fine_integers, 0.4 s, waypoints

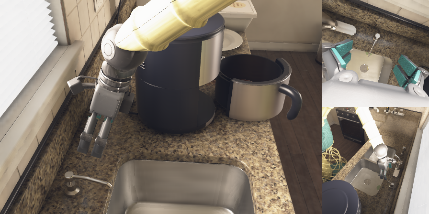R 616 -764 406, 24 -24 -94, -71 -71 0, 112. Camera 890 -210 900, -52 -63 -57, -77 64 0
61643,-76350,40565,27457,-11353,4817,11155

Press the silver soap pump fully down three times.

done
